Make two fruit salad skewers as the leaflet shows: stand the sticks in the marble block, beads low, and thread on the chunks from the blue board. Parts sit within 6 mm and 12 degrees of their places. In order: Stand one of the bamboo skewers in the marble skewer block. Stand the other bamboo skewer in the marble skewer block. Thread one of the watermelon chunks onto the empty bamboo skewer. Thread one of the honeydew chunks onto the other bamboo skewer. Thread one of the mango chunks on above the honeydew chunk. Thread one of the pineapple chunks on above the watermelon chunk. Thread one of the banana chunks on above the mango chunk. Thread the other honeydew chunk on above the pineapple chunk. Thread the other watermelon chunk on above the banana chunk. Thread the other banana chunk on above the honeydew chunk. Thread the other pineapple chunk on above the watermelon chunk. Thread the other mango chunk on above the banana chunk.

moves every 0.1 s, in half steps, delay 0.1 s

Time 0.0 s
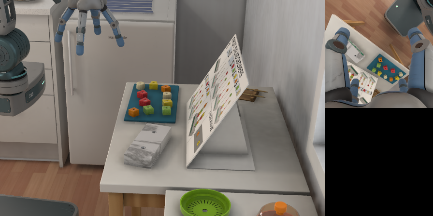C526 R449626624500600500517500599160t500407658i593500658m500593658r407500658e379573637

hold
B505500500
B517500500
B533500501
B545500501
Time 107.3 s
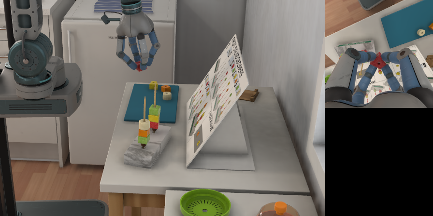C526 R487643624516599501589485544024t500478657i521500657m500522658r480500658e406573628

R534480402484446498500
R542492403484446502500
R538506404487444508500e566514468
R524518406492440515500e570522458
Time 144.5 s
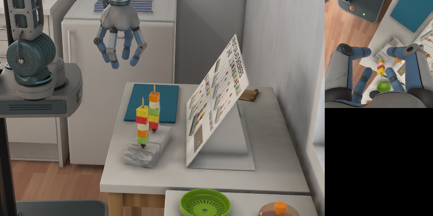C526 R472636610500600500595500468055t500463657i538500658m500537658r463500657e403574629

hold
hold
hold
hold
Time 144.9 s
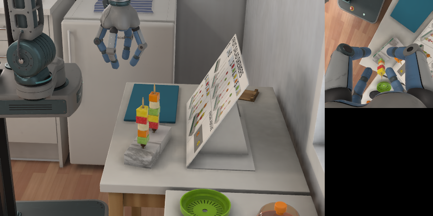C526 R472636610500600500595500468055t500463657i538500658m500537658r463500657e403574629

hold
hold
hold
hold
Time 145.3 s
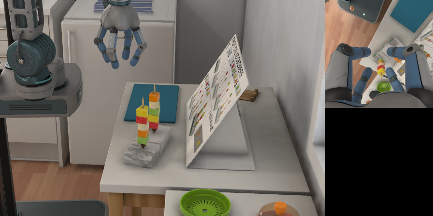C526 R472636610500600500595500468055t500463657i538500658m500537658r463500657e403574629

done
